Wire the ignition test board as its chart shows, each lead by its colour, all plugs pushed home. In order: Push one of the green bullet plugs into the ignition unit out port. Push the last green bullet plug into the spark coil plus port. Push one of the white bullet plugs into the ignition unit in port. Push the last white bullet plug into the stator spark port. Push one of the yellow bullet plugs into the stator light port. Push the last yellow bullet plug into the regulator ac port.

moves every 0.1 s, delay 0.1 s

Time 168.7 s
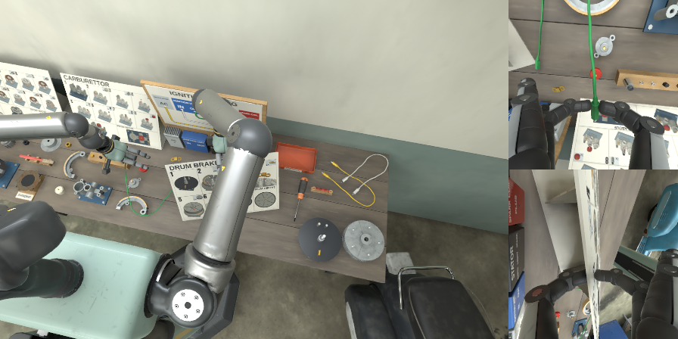C567 R471740356501591459512460409004t500486629i523600632m500508631r477603629e494635323 L369761371508599513403505523008t500516628i523411640m500491631r477423645e300655341

Rt500501499m500498499r500499501
Rt500504496i500501499m500493494r500495504
Rt500508493i500498502m500487489r500494505
Rt500511492i500495504m500484488r500494505
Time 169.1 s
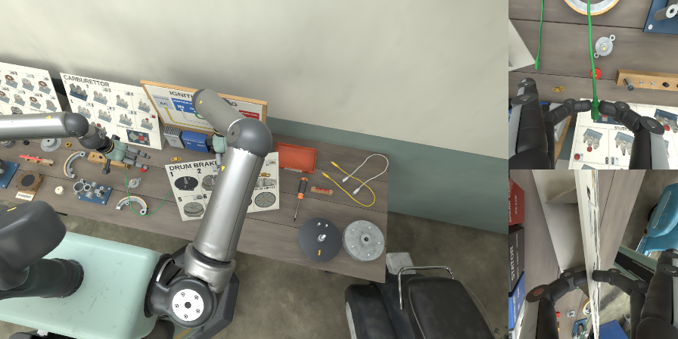C567 R471740356501591459512459409000t500488629i523599633m500505629r477600631e494635323 L369762371508599513403505523008t500516628i523411640m500491631r477423645e300655341

Rt500510493i500494505m500485489r500494505
R500500498t500511493i500494504m500483489r500494505
Ri500495504r500493505
R500501498i500495503r500493504
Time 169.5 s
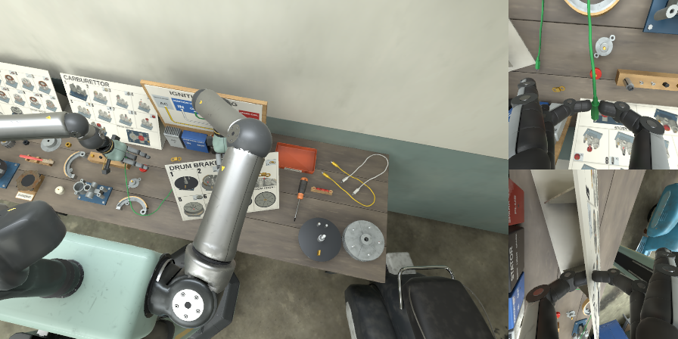C567 R471740356501591459512459409000t500488628i523592638m500505629r477593637e494635323 L369761371508599513403505523008t500516628i523411640m500491631r477423645e300655341

R501501497500500500500i500495503r500495503
R501502497r500494504
Ri500496502r500493504
R501503497i500496502r500495503
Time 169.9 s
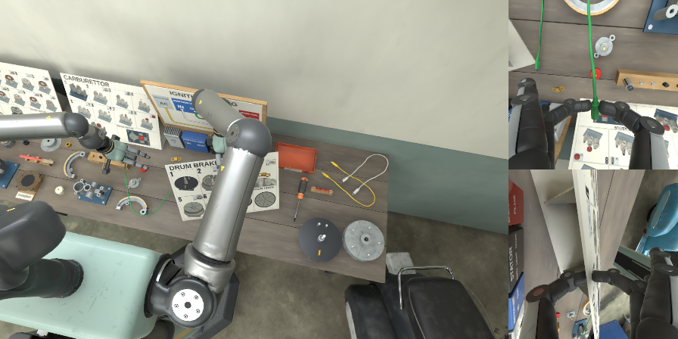C567 R471740356501591459512459410000t500488628i523587641m500505629r477586642e494635323 L369761371508599513403505523008t500516628i523411640m500491631r477423645e300655341

R501503496i500496502r500498501
R501504496i500496502m500484490r500499500
hold
Ri500497501r500499500
Ri500497501r500497501
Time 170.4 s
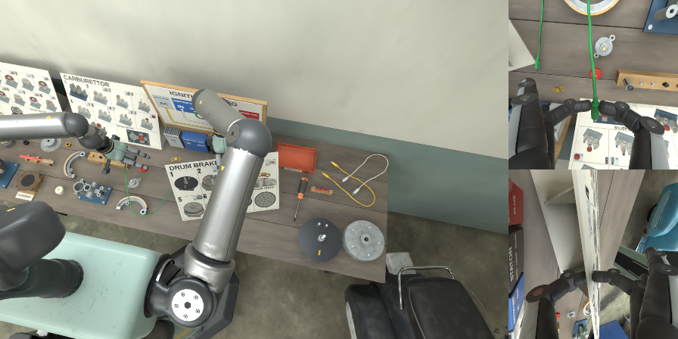C567 R471741356501591459512459409000t500488628i523581644m500505628r477581644e494635323 L369762371508599513403505523008t500516628i523411640m500491631r477423645e300655341

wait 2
R502502492500501500500
R503500487
R504500482501502501500
R505501479501504501500
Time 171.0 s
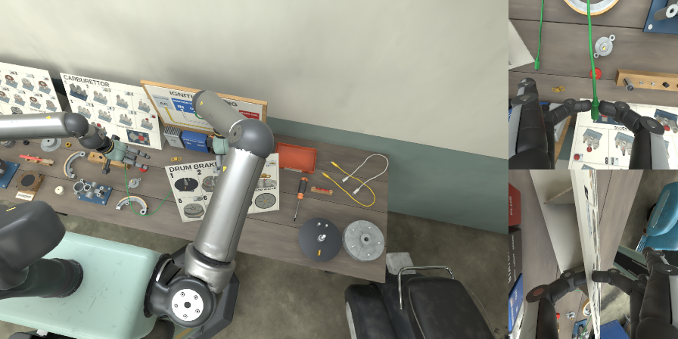C567 R471740354501591459511459410000t500488628i523578645m500505629r477579645e496635322 L369762372508599513403505523008t500516628i523411640m500491631r477423645e300655341

R507501476500504500500
R506501476500503500500
R505501477500504500500
R505501477500504500500
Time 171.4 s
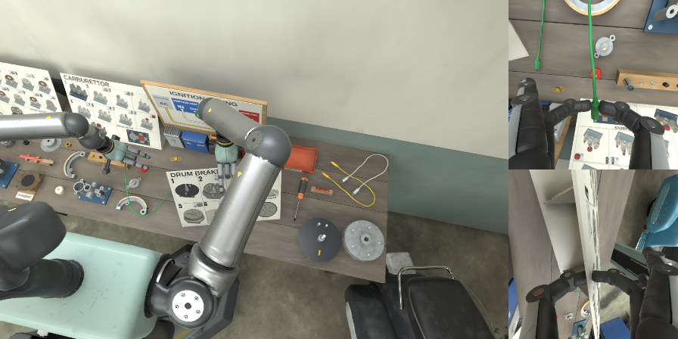C567 R473740345498591459506459409000t500488628i523578645m500505629r477579645e505634317 L369761371508599513403505523008t500516628i523411640m500491631r477423645e300655341

R505501477500504501500
R506501477500504500500
R506501478500503500500
R505501480500503500500
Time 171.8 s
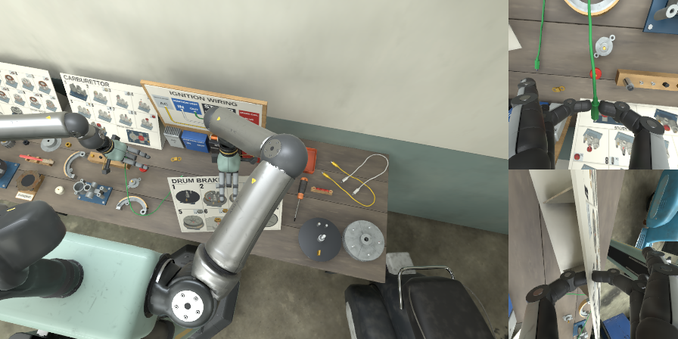C567 R475740337496591459501459409000t500488628i523578645m500505629r477579645e513634312 L369761371508599513403505523008t500516628i523411640m500491631r477423645e300655341

R503503487
R502504493
R500504496
hold
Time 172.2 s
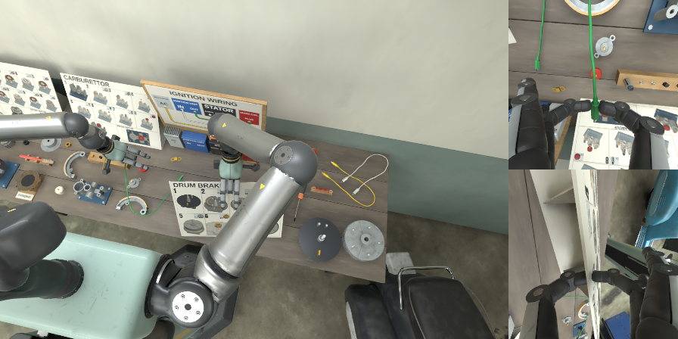C567 R476741332495591459498459409000t500488628i523578645m500505628r477579645e517634309 L369761371508599513403505523008t500516628i523411640m500491631r477423645e300655341

hold
Rt500509495i500499500m500488493
R501504496t500503498i500499500m500495498
R501505496t500499500i500501500m500499500
Ri500501500m500500501
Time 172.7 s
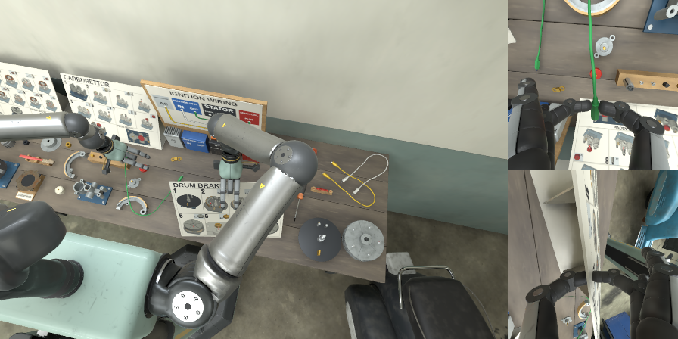C567 R476741332495591459498459409000t500488627i523577645m500505628r477579645e517635309 L369762371508599513403505523008t500516628i523411640m500491631r477423645e300655341

Rt500499500m500501500
R500500498t500499500
Rt500497500m500503500
Rt500492502i500508496m500510501r500508496
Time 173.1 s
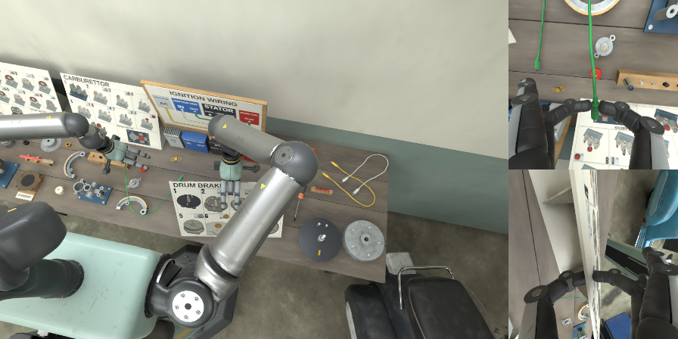C567 R476742332495591459498459409002t500486628i523579645m500506629r477579645e517635309 L369761371508599513403505523008t500516628i523411640m500491631r477423645e300655341

Rt500489501i500514492m500512501r500514492
Rt500493501i500516491m500510501r500514492
Rt500497500i500513491r500513491
Rt500501500i500510492r500511492
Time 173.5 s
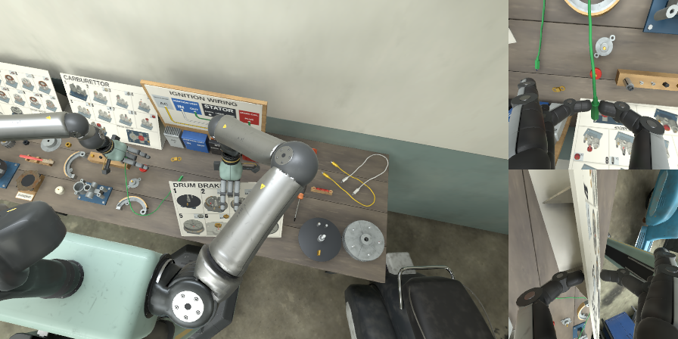C567 R476742331495591459498459409022t500478629i523593637m500518630r477592637e518635309 L369761371508599513403505523008t500516628i523411640m500491631r477423645e300655341

R501497500t500501500i500507494m500501501r500508493
R501492502i500505496r500505496
R501486505
R501481507i500501499
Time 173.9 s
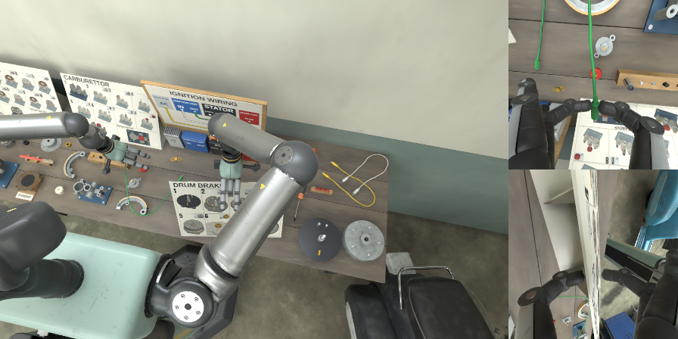C567 R477740332494591459498459409023t500479629i523602630m500519631r477602630e517634309 L369761371508599513403505523008t500516628i523411640m500491631r477423645e300655341

R501476509
R501473511e489483499
R498476512502504500500
R492484513504511501500
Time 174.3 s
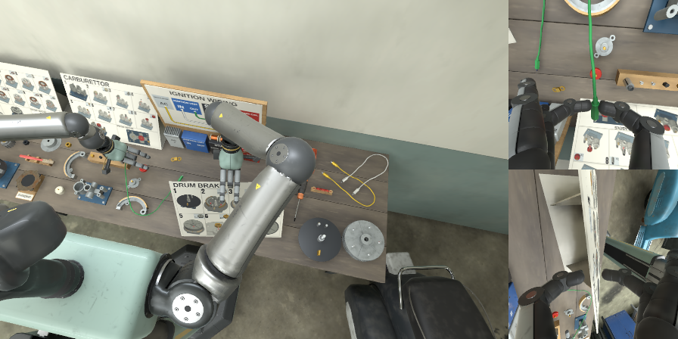C567 R477729337494591460498460409023t500479629i523602629m500519631r477602629e515629308 L369762371508599513403505523008t500516628i523411640m500491631r477423645e300655341

R485491517506520501500
R479492523508528501500
R476492527509533500500
R474495526509534498500
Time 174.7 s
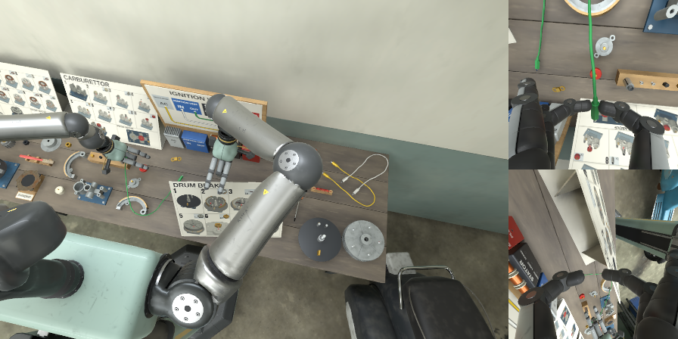C567 R471725345484594470473467410023t500479629i523602629m500519631r477602629e518630305 L369761371508599513403505523008t500516628i523411640m500491631r477423645e300655341

R473500522508534497500e503510503
R472505520508535496500e498509507
R472509518506535495500e492509512
R474512515505534495500e486510517
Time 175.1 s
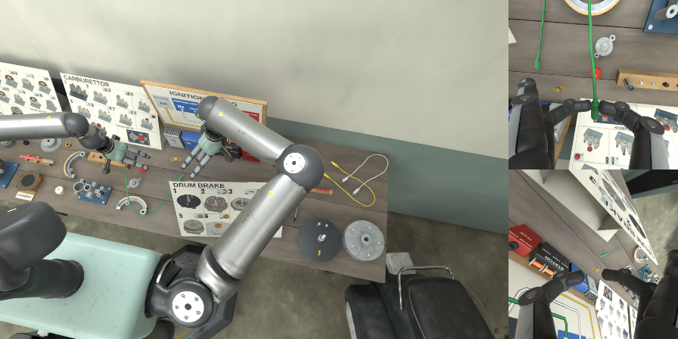C567 R458726358480598495425481437023t500479629i523602629m500519631r477602629e520634306 L369761371508599513403505523008t500516628i523411640m500491631r477423645e300655341

R474514515504535495500e481510520
R474516514503536495500e473510524
R473524513502534495500
R472536512502533495500
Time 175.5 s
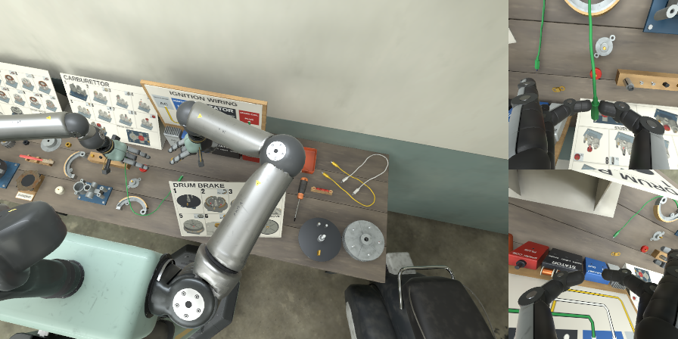C567 R446733365489599508402490483023t500479629i523602629m500519631r477602629e512638314 L369761371508599513403505523008t500516628i523411640m500491631r477423645e300655341

R475546509501529496500
R479554505501522498500
R482557501502517499500e475536517
R482556497502514500500e474537514
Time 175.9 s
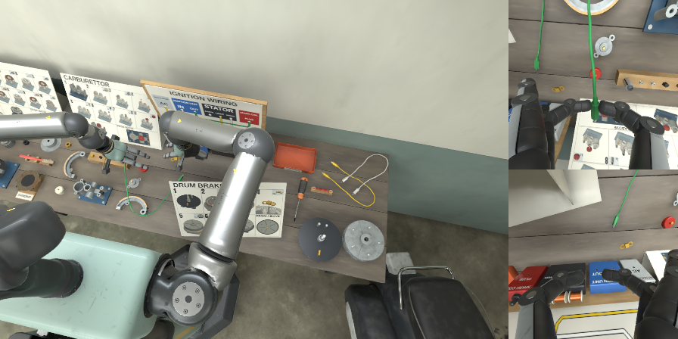C567 R436754369498599511402495521023t500479629i523602629m500519631r477602629e497650326 L369762372508599513403505523008t500516628i523411640m500491631r477423645e300655341

R477554494502511500500e472538512
R470551490502509500500
R466544486502506500500
R465535483502503500500
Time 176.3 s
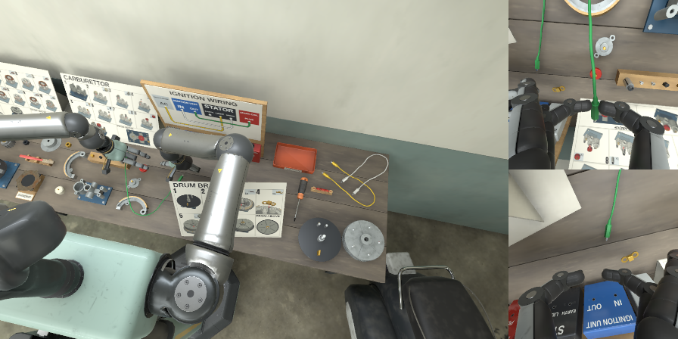C567 R424777367501599514407495537023t500479629i523602629m500519631r477602629e484666332 L369761371508599513403505523008t500516628i523411640m500491631r477423645e300655341

R468526484
R477517488
R487510491501500500500
hold
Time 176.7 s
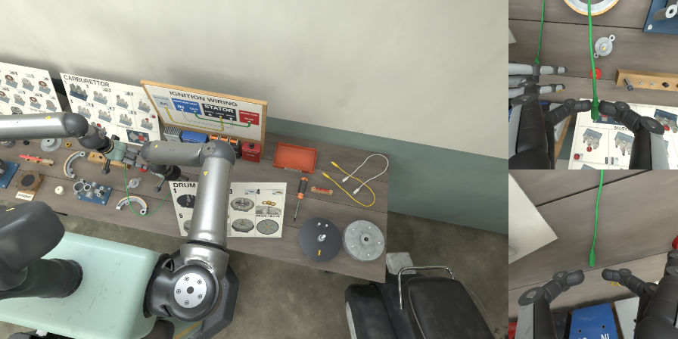C567 R412788361501599515408495539023t500479629i523602629m500519631r477602629e472677333 L369761371508599513403505523008t500516628i523411640m500491631r477423645e300655341

hold
hold
hold
R500499499
hold
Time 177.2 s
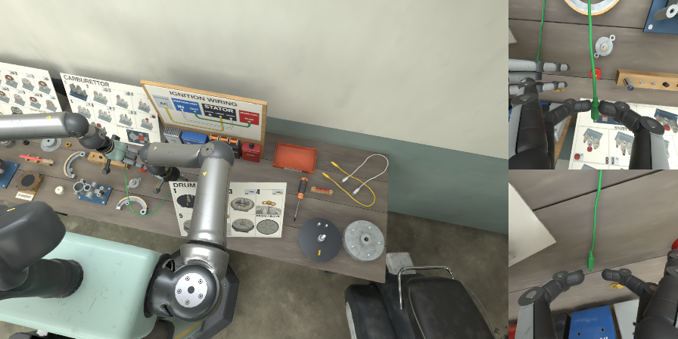C567 R411789361501599516408495539023t500479629i523602629m500519631r477602629e470678333 L369761371508599513403505523008t500516628i523411640m500491631r477423645e300655341

hold
hold
R502504499
R502510500
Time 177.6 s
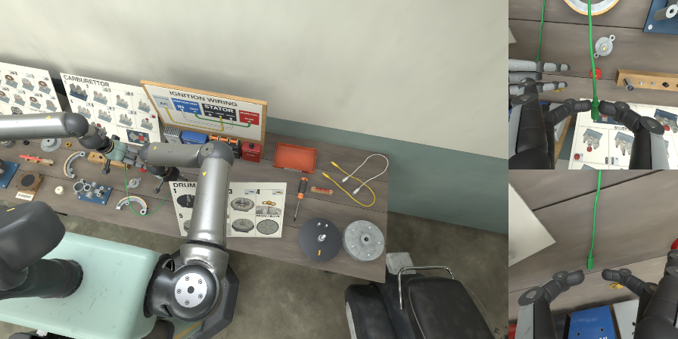C567 R411789361501599516408495539023t500479629i523602629m500519631r477602629e470678333 L369761371508599513403505523008t500516628i523411640m500491631r477423645e300655341

R502516501500501500500e493509499
R501520501
R501520501
R501517500
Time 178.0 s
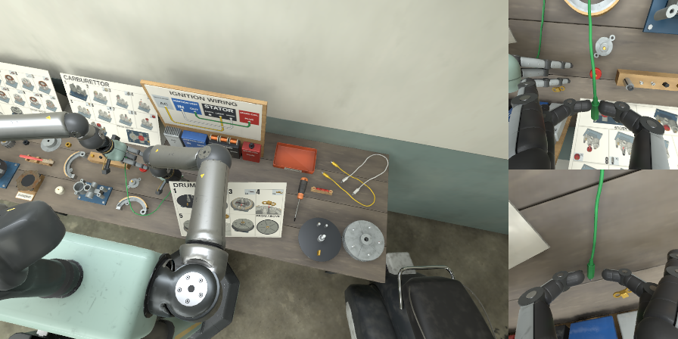C567 R412796362502599515408495539023t500479629i523602629m500519631r477602629e468682332 L369761371508599513403505523008t500516628i523411640m500491631r477423645e300655341

R501513500
R501510499501501500500
R501505499
hold
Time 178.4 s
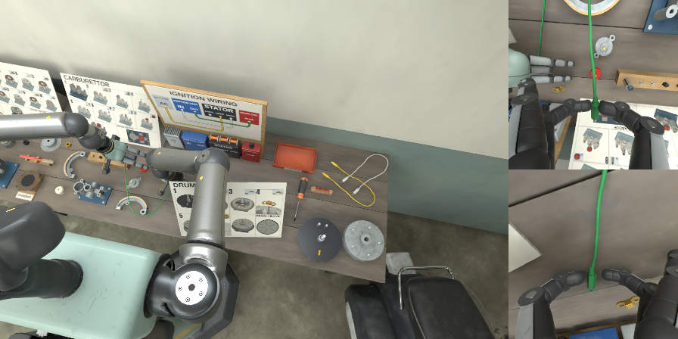C567 R412801362502599516409495540022t500479627i523602629m500519630r477602629e467686331 L369761371508599513403505523008t500516628i523411640m500491631r477423645e300655341

Rt500499502
hold
Rt500499503
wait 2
Rt500502502m500497500
R501502498t500504501m500495500
R501502498500500501500
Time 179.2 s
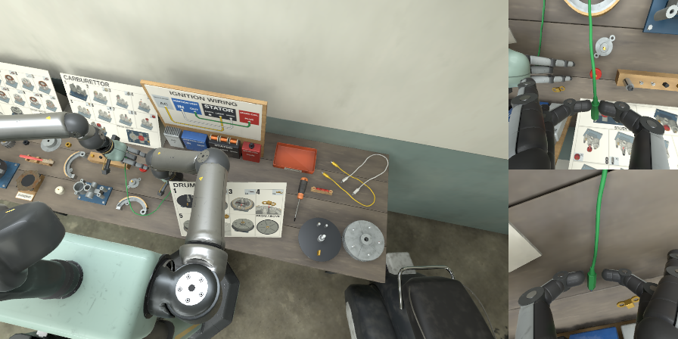C567 R412801362502599516409496540021t500480628i523602629m500519630r477602629e467686331 L369761371508599513403505523008t500516628i523411640m500491631r477423645e300655341

Rm500495500
Rt500502501m500495500
Rt500502501
Rt500503501m500496500
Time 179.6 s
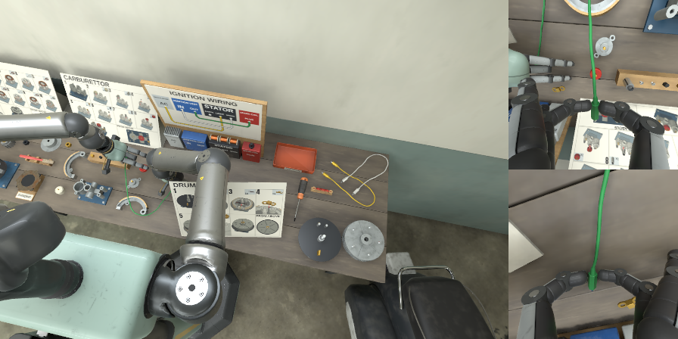C567 R412801362502599516409496540012t500483627i523602629m500513630r477602629e467686331 L369761371508599513403505523008t500516628i523411640m500491631r477423645e300655341

Rt500498501m500499500
Rt500502499i500498502m500494497r500498502
Rt500505497i500494505m500489493r500494505
R501500499t500508496i500494505m500486491 L500497498
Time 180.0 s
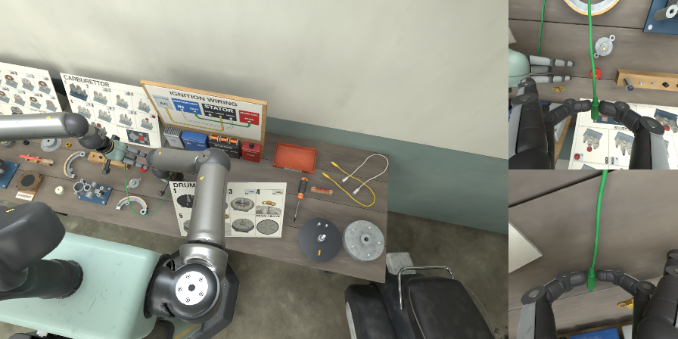C567 R412801362502599516409495540009t500484627i523602630m500510630r477601630e467686331 L369761371508599513403505523008t500516628i523411640m500491631r477423645e300655341

R503488500t500508497i500494505m500488492r500494505 L500486497
R508473503500498500500t500509497i500494505m500487493r500494505 L499473496
R518458509500496500500i500494505r500493505e519467505 L500461495
R526450513500493500500i500493505 L503456498e497478493
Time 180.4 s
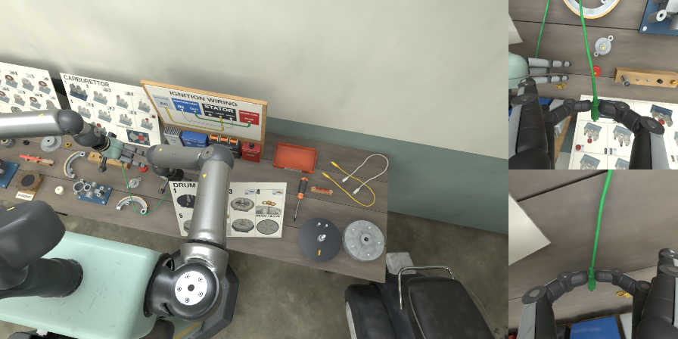C567 R414794364501599516408495538006t500485627i523595636m500509629r477594636e470683332 L368754371508599514403505523008t500516628i523411640m500491631r477423645e298652340

R533449516499491500500i500493504m500486492 L511466512499501500500m500507496e511481503
R538451517498490501500i500496503r500495503 L520482527t500495497m500509494e524489514
R541452517499489501500i500495503r500495503 L528500534500501500500t500496498m500507496e533498521
R543454515499489500500 L533513532
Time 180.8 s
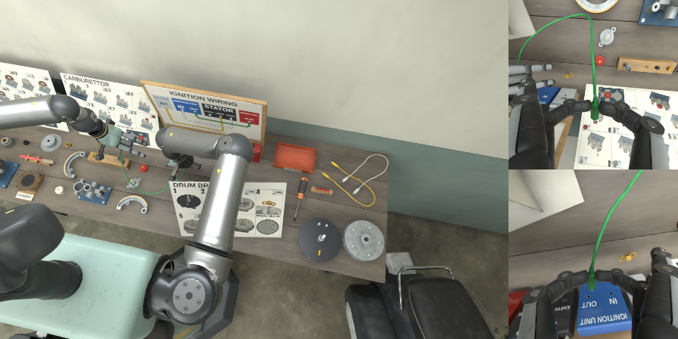C567 R429772371498599515403495525006t500485628i523589640m500509630r477588641e484665331 L374742378509599513403505524007t500516628i523411640m500491630r477423645e302645340

R546460510499491499500t500509496i500499501r500496502 L537520521500501500500
R551467505500493500500i500499500 L540522511501502500500t500495497m500509495
R557485498501496500500 L542524501t500494497m500510494
R562504493i500500499r500497501e541499477 L544524496501501500500t500493496m500512493
